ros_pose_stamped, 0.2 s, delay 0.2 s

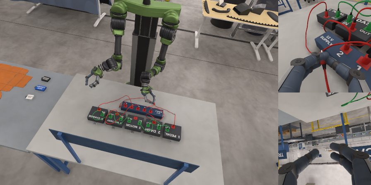R 680 -270 277, 92 -21 -34, 25 97 6, 23, tips 0 -21 146, 12 20 147, -12 19 147. L 565 221 79, 47 67 -58, 73 -66 -16, 0, tips 0 9 144, 12 1 143, -12 -14 147. Base. Camera 1401 190 1203, -63 -7 -78, -21 97 8
right_pose: {position: {x: 0.6803, y: -0.2700, z: 0.2774}, orientation: {x: 0.120, y: 0.810, z: -0.046, w: 0.572}}
right_gripper: {position: 0.0231}
right_thumb: {thumb_x: 0.0000, thumb_y: -0.0206, thumb_z: 0.1455}
right_index: {index_x: 0.0115, index_y: 0.0197, index_z: 0.1470}
right_middle: {middle_x: -0.0115, middle_y: 0.0194, middle_z: 0.1466}
left_pose: {position: {x: 0.5653, y: 0.2205, z: 0.0790}, orientation: {x: -0.825, y: -0.328, z: -0.386, w: 0.250}}
left_gripper: {position: 0.0000}
left_thumb: {thumb_x: 0.0000, thumb_y: 0.0093, thumb_z: 0.1441}
left_index: {index_x: 0.0115, index_y: 0.0005, index_z: 0.1426}
left_middle: {middle_x: -0.0115, middle_y: -0.0137, middle_z: 0.1469}
base: {forward: 0.0000, left: 0.0000, turn_left: 0.000}

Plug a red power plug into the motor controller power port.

right_pose: {position: {x: 0.6803, y: -0.2701, z: 0.2774}, orientation: {x: 0.120, y: 0.810, z: -0.047, w: 0.572}}
right_gripper: {position: 0.0232}
right_thumb: {thumb_x: 0.0000, thumb_y: -0.0213, thumb_z: 0.1453}
right_index: {index_x: 0.0115, index_y: 0.0196, index_z: 0.1470}
right_middle: {middle_x: -0.0115, middle_y: 0.0196, middle_z: 0.1464}
left_pose: {position: {x: 0.5665, y: 0.2132, z: 0.1219}, orientation: {x: -0.799, y: -0.382, z: -0.414, w: 0.210}}
left_thumb: {thumb_x: 0.0000, thumb_y: 0.0018, thumb_z: 0.1408}
left_index: {index_x: 0.0115, index_y: 0.0014, index_z: 0.1420}
left_middle: {middle_x: -0.0115, middle_y: 0.0007, middle_z: 0.1408}
